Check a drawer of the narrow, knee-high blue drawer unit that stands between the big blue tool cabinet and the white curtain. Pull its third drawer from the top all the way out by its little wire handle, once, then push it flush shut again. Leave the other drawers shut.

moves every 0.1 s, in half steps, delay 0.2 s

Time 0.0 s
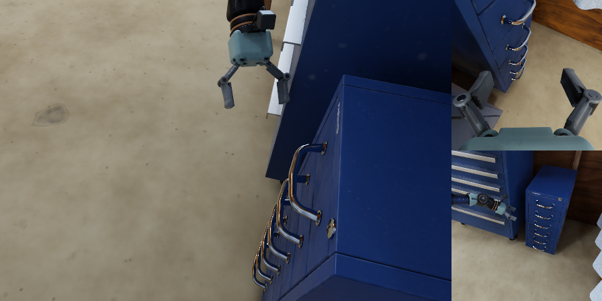C557 R517607347515552416404488475096e472547456

hold
B505498500
B517493500
B530487501
B535485501
B531487500
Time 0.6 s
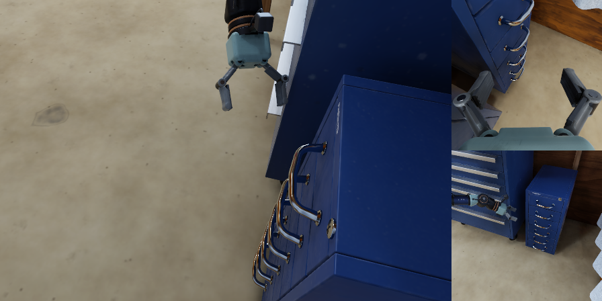C557 R516607345515552416404488475096e470547453

B516493500
hold
hold
hold
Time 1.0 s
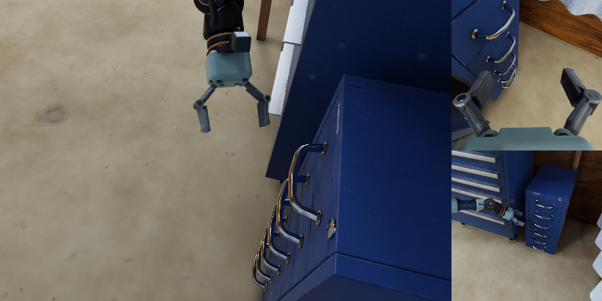C557 R507607332515552416404487475096e462547443

hold
hold
hold
hold
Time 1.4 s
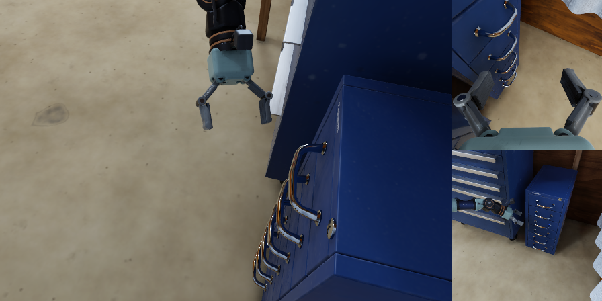C557 R508607334515552416404487475096e463547443

hold
hold
R500504498506508489460
R499508494510516477460
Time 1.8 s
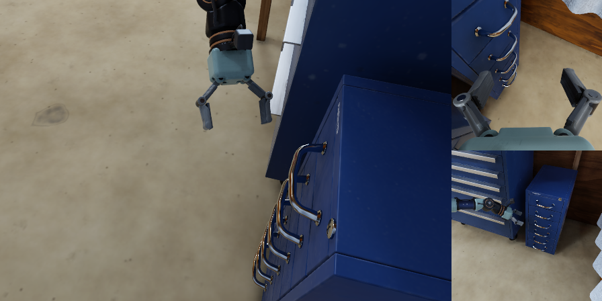C557 R508607334515552416404487475096e463547443

R500510488516524466460
R501514486519530461460
R503514486520532459460
R502514488520532457468
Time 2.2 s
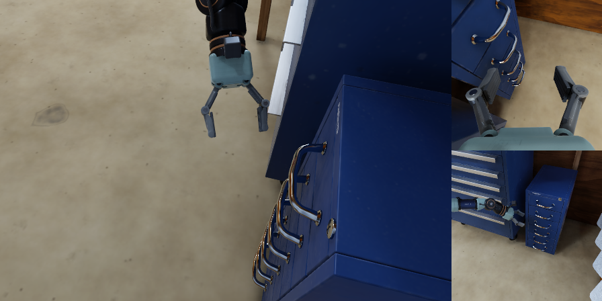C557 R508609332514557419401508488072e464547442

R500514488520534457500
R500514488520534459500
R502514488520534459500
R502512488520534459500
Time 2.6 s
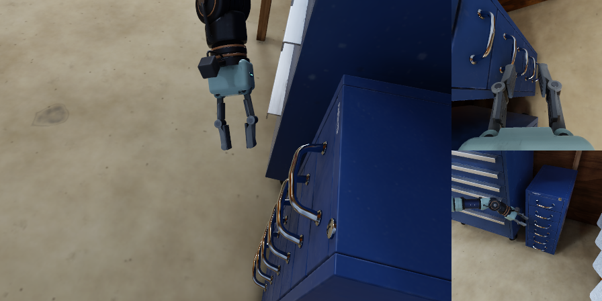C557 R508612330514563424407535512033e468549438

R502512490522536459500
R502512488520536459500
R504514489520536459500
R504512491519536461500
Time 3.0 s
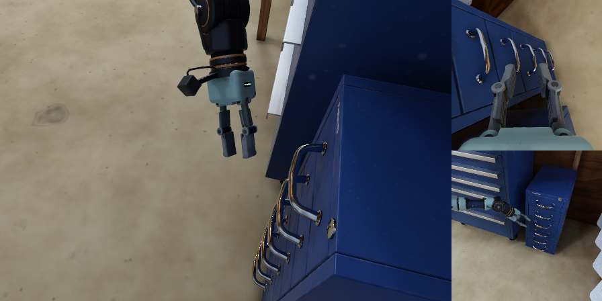C557 R509615327516570431433559545033e471550435

R502512490519536461500
R502512490519538461500
R504512491520538459500
R504510491519536461500
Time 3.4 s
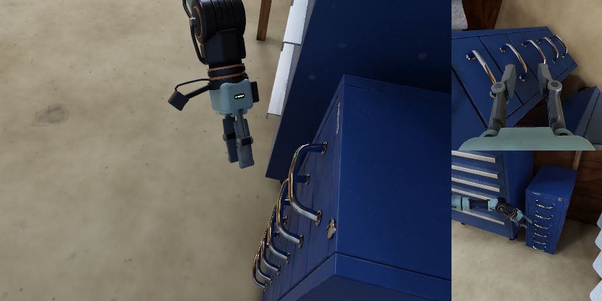C557 R509618325520575436467566567033e473551431

R504510491521536461500
R504510489521536461500
R504512491519538461500
R506510491519538463500
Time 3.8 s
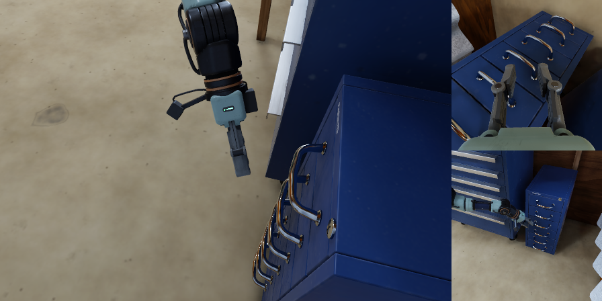C557 R510620323525577442507559581033e475551427

R505510493521538463500
R506510491521538461500
R506510491521538461500
R503510492519536463500
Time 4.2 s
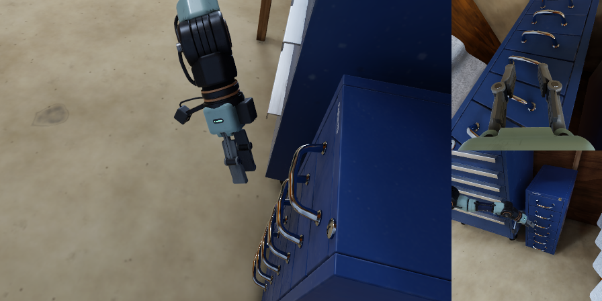C557 R511622321531578445545538580033e477552423

R505510493521538461500
R506508491521538461500
R506508491521538463500
R505510493521536463500
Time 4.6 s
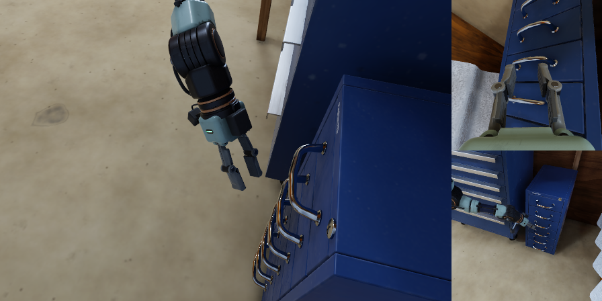C557 R512624319538576447571513570033e478552420

R505510493521536461500
R505508493521536461500
R507508493521538461500
R507508493521536461500
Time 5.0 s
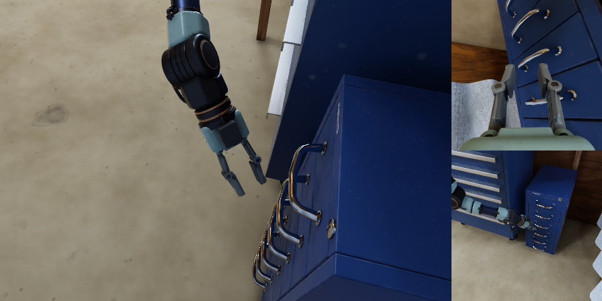C557 R513626317544573448586481547033e478552416

R507508493522536459500
R505506493521536461500
R507506493522536459500
R507506493521532461500
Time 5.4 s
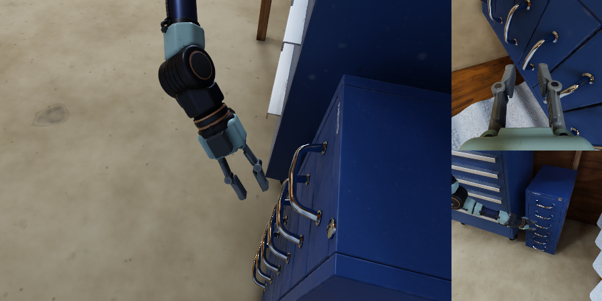C557 R515628315551567446584447513033e479552414

R505506495516526468500
R503504496510518479500
R502502500506510489500
hold
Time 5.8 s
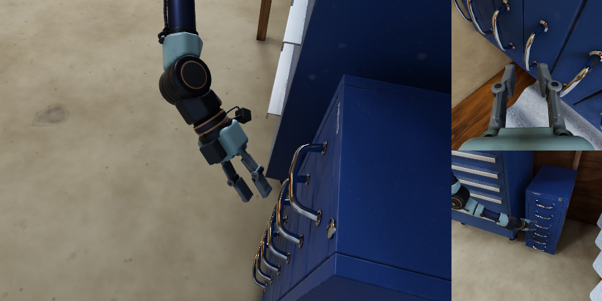C557 R516630314555561443567427488033e479552411

hold
hold
R512512478501500508500
R524526456501500514500
R535532443503500517500
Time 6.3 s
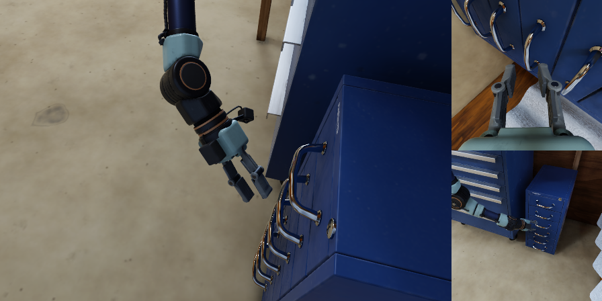C557 R517630314556560443565425484033e479552411

R531534453505500517500
R524532470503500515500
R516524479502500511500
R509516485
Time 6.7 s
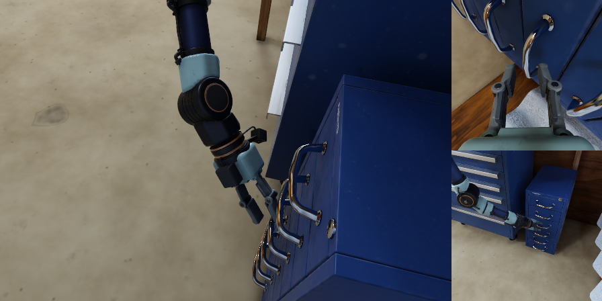C557 R523636304549567444572433483033e483549396

R503510492502500502466
R500506498502500502500
hold
R500500498
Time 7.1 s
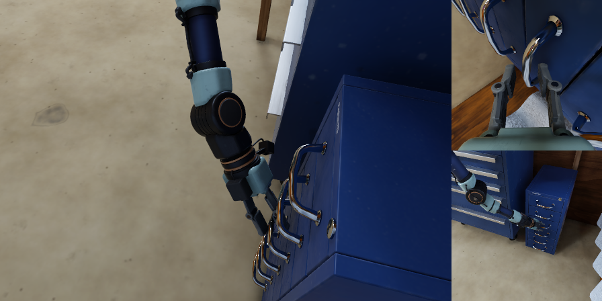C557 R525640301545569444575437483032e486546387

hold
hold
R477502504
R453502510
